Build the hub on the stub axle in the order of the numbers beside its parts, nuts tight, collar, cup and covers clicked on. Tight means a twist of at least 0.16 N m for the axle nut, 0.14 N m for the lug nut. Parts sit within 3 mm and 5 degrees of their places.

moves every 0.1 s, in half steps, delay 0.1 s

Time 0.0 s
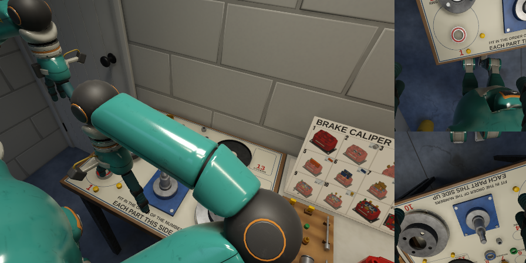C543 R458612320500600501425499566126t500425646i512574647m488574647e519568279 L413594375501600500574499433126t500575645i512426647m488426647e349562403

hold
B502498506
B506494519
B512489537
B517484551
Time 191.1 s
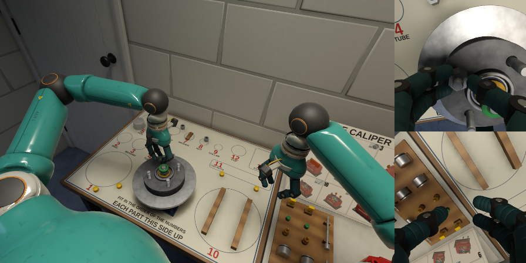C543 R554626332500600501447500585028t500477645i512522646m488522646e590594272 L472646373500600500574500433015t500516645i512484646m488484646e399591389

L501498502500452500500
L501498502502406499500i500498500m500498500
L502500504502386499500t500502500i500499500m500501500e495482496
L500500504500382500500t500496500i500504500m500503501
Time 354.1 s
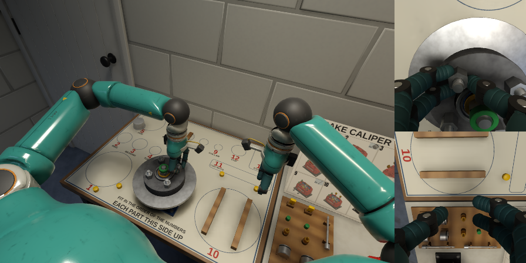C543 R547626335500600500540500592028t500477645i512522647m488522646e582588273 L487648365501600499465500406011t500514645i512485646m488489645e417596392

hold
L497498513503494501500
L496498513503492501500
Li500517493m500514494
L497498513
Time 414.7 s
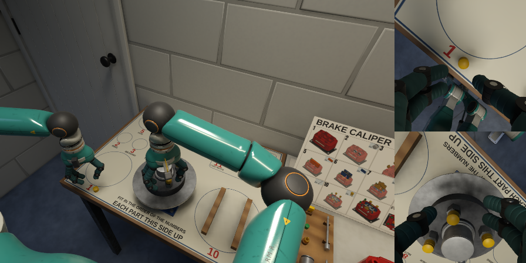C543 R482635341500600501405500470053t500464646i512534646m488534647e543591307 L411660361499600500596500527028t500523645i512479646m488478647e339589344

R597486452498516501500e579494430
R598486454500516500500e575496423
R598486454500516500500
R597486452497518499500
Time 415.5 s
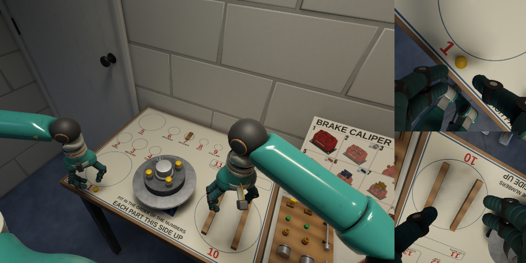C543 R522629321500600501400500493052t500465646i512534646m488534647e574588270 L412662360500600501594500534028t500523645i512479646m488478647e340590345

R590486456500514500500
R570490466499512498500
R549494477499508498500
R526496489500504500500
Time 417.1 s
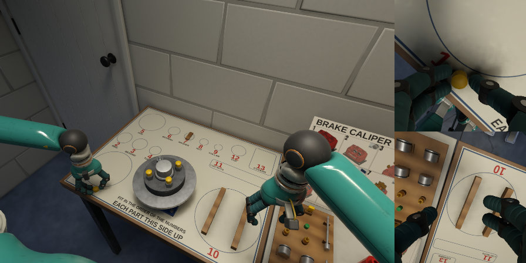C543 R544626311500600501400500506052t500465646i512534646m488534647e580587248 L412675361499600500594501534018t500518645i512483646m488483647e343594348

Lt500495500i500505500m500506500
Lt500498500i500505500m500506500
Lt500498499i500501499m500502499
Lt500494498i500503499m500504498
Lt500490496i500505498m500506497
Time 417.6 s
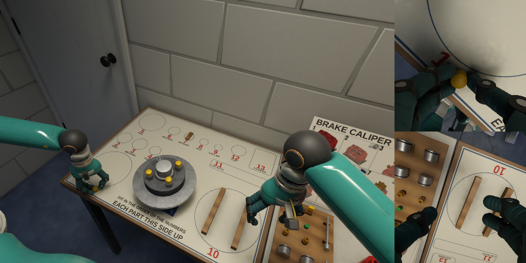C543 R544626311500600501400500506052t500465646i512534646m488534647e580587248 L412674361499600500594501534012t500516646i512487647m488487647e343594348

Lt500489496i500507498m500507497
Li500508497m500508497
hold
L502496499
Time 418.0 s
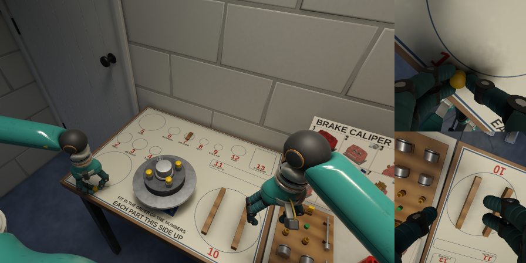C543 R544626311500600500400500506052t500465646i512534646m488534647e580587248 L412675361499600500594501534009t500513645i512487647m488488647e343594348

L505474502
L515450503
L543436509
L571432515500498500500
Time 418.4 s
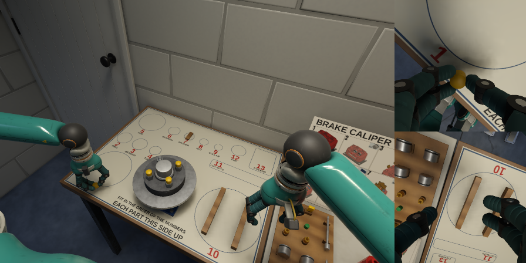C543 R544626311500600501400500506052t500465646i512534646m488534647e580587248 L415667362499600500594501534009t500513645i512487647m488488647e343593348

L586432518e571492551
L592432520500498500500e582486550
L593434519
L593434519500498500500
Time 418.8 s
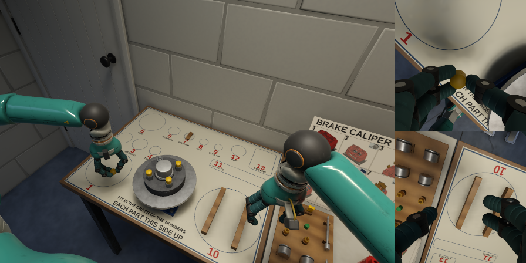C543 R544626311500600500400500506052t500465646i512534646m488534647e580587248 L432654366500600500594500535009t500513645i512487647m488488647e358591359

L592436517
L593438519500498500500
L599456521
L600474520502498499500
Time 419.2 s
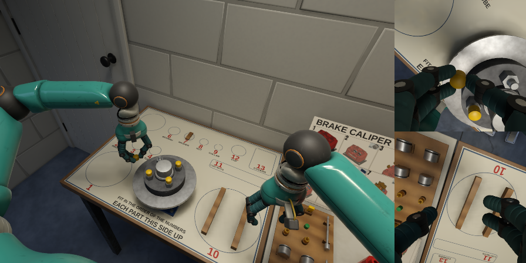C543 R544626311500600500400500506052t500465646i512534646m488534647e580587248 L455638370499600499593501536009t500513645i512487647m488488647e379588366

L581492517e581492505
L557500511
L531502507
hold
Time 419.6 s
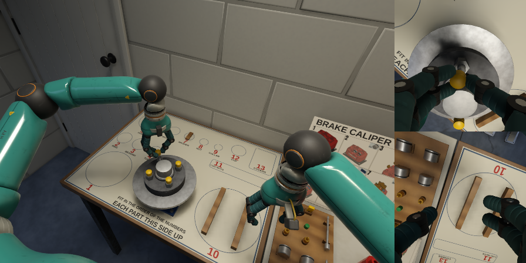C543 R545626311500600500400500506052t500465646i512534646m488534647e580587248 L472636373499600500593501537009t500513645i512487646m488488647e397586368

hold
hold
L496512502t500489495i500509496m500509496
L495524503498498501500t500483492i500514494m500513494
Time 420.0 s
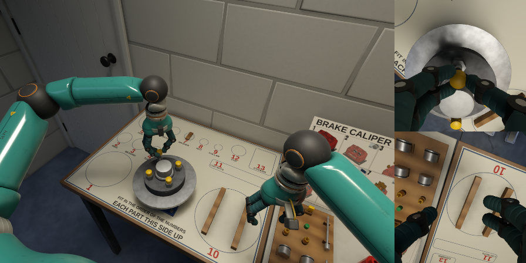C543 R544626311500600501400500506052t500465646i512534646m488534647e580587248 L472637374500600500593500537009t500513645i512487646m488488647e398587368

L496528502m500514494
L498526501498500501500t500487494i500510496m500510496
L499516498t500496499i500503499m500503499
Lt500502500i500499500m500499500
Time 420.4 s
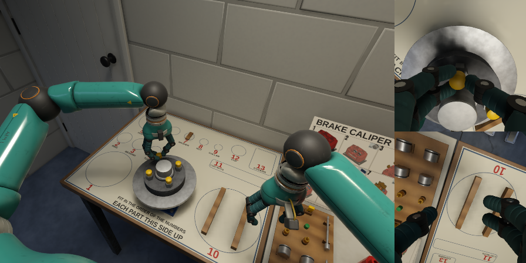C543 R544626311500600501400500506052t500465646i512534646m488534647e580587248 L471642374499600499593501538008t500512645i512487646m488488646e397589368

Lt500503500i500498500m500498500
Lt500504500i500497500m500496500
R500500500 Lt500504500i500496500m500495500
Lt500512500i500488500m500487500
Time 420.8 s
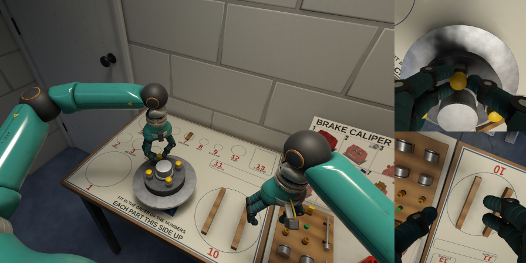C543 R545626311500600500400500506052t500465646i512534646m488534647e580587248 L471643374499600499593502538013t500516645i512485646m488486646e397590369

Lt500518500i500482500m500481500
Li500485500
Lt500509500m500490500
hold
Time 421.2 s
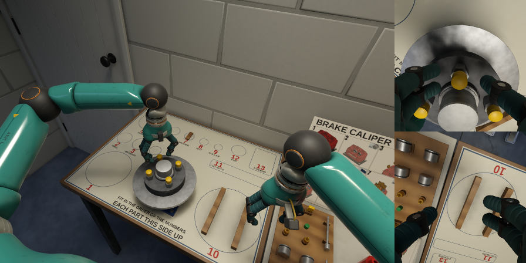C543 R544626311500600500400500506052t500465646i512534646m488534647e580587248 L471642374499600499593502538048t500533645i512468647m488468646e397590369

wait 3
L501498502
L501490502502500499500
L499482498
L494480497502500499500
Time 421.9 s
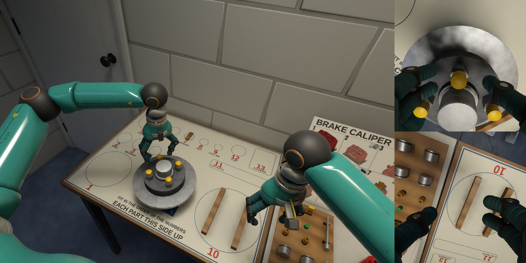C543 R544626311500600500400500506052t500465646i512534646m488534647e580587248 L471642374499600499593501538052t500535645i512466647m488466646e397589368

L488484495
L480490492
L472496490
L471500488
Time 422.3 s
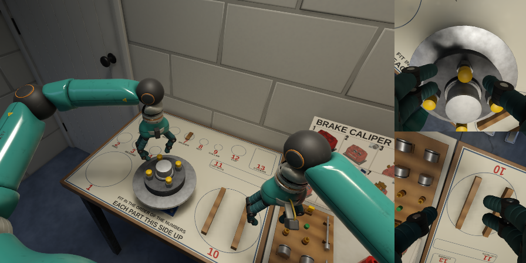C543 R544626311500600500400500506052t500465646i512534646m488534647e580587248 L469638373500600500593500538052t500535645i512466647m488466646e395587368

L472502490
L478502491
L483500493
L491500496
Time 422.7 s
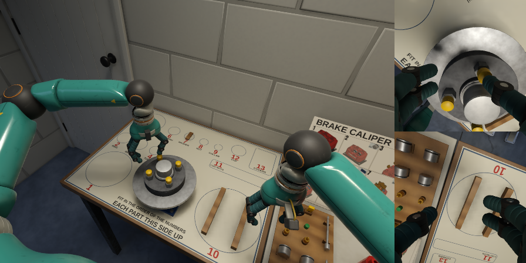C543 R544626311500600501400500506052t500465646i512534646m488534647e580587248 L463638371500600500593500538052t500535645i512466647m488466646e389587368

hold
hold
L502508499
L501516497499502498500
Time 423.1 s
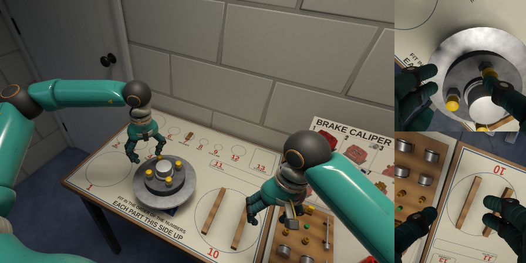C543 R544626311500600500400500506052t500465646i512534646m488534647e580587248 L461638370500600500593500538052t500535645i512466647m488466646e387587367

L502520499
L500524500
L497530499499500503500
L497534499t500502502
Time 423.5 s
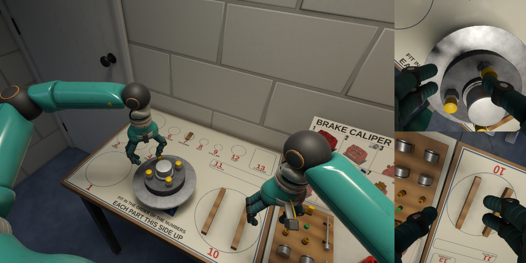C543 R544626310500600501400500506052t500465646i512534646m488534647e580587248 L462640370502600501593498537050t500533644i512466647m488466646e387588368

L497532499t500502502
Lt500503503
Lt500504503
hold
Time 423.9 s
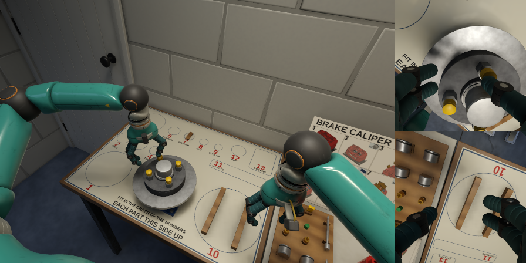C543 R544626310500600501400500506052t500465646i512534646m488534647e580587248 L462640370505600502593495537050t500533644i512466647m488466646e386589368

Lt500505503
hold
L496530500t500505503
L496520500t500505503
L497506499
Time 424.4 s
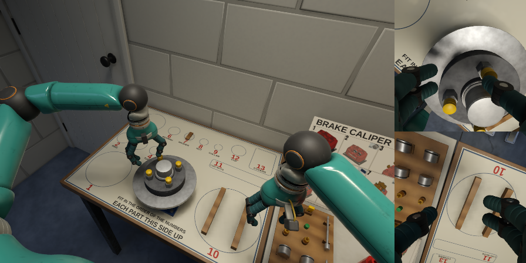C543 R544626310500600501400500506052t500465646i512534646m488534647e580587248 L462640370505600502593495537051t500534645i512466647m488466646e385589367

L498500501t500504502
L501494502t500497500i500504500m500504500
L512494505t500486499i500512500m500512500
L522494509i500512500e528492501
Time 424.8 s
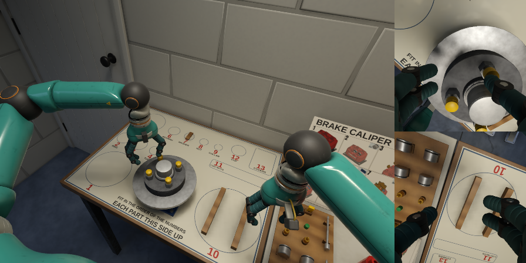C543 R544626311500600500400500506052t500465646i512534646m488534647e580587248 L462639370502600500593498537053t500537647i512467647m488467646e387588368

L531498511t500496498i500503500m500503500e537492501
L536500513t500486496i500509498m500509498
L531504513t500497499i500504500m500503500
L523502510t500487496i500510497m500509498
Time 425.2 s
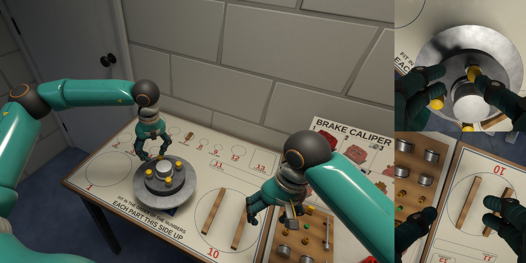C543 R544626311500600500400500506052t500465646i512534646m488534647e580587248 L468638372500600500593500537031t500524645i512476646m488476646e394587368

L513504504t500476489i500520493m500520493
L506504503t500496499i500503499m500503499
Lt500510505i500494503m500495503
Lt500517507
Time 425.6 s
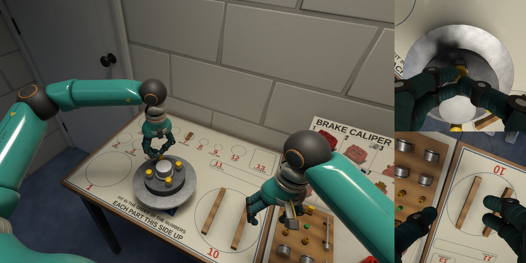C543 R544626311500600501400500506052t500465646i512534646m488534647e580587248 L471639374500600500593500537000t500504638i512492642m488491642e397588368

hold
hold
L502506499t500501500
L504512498
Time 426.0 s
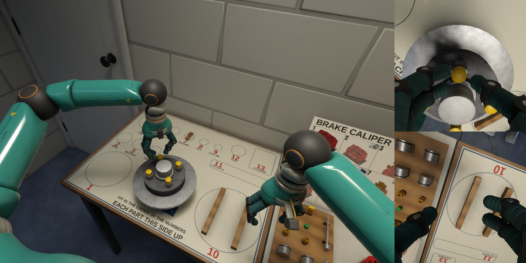C543 R544626311500600501400500506052t500465646i512534646m488534647e580587248 L472639374500600500593500537023t500520645i512481647m488481647e397588368

L502516499
L500516500t500496500i500504500m500505500
L498512501i500505500m500506500
L500506500t500496500i500505500m500506500
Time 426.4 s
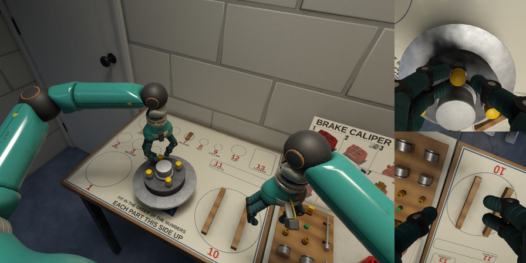C543 R544626311500600500400500506052t500465646i512534646m488534647e580587248 L472642374500600500593500537022t500520645i512481647m488481647e397589368

Lt500495500i500505500m500506499
Li500505500m500506499
Lt500496500i500500499m500501499
Lt500498499i500503499m500503499
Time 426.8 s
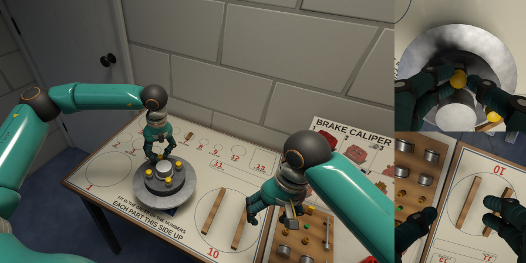C543 R544626311500600501400500506052t500465646i512534646m488534647e580587248 L472643374500600500593500537011t500515646i512486647m488487647e397590369

Lt500493497i500507497m500507497
Lt500489495i500511496m500511496
Lt500488495i500511496
Li500511496m500511496
Lm500510496
L505500502500506500500
L508500503500510500500
hold
